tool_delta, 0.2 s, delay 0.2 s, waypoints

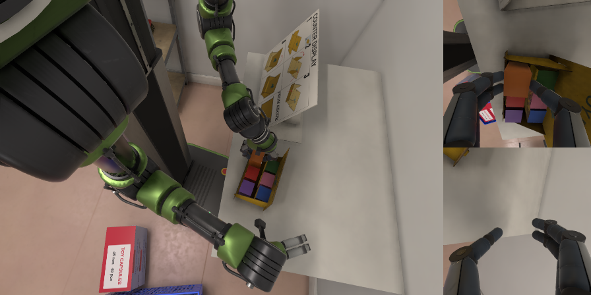R 206 691 5, 74 65 19, 63 -76 17, 48, tips 0 -33 145, 12 33 146, -12 33 146. L 139 752 290, 4 100 -2, 93 -5 -37, 37, tips 0 27 145, 12 -27 146, -12 -27 146. Base. Camera 844, 2 92 39, 100 -2 0

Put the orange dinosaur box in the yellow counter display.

R501500501500500500501t500501500i500499500m500500500 L501496526498500499485t500491498i500509498m500508498 B500500500
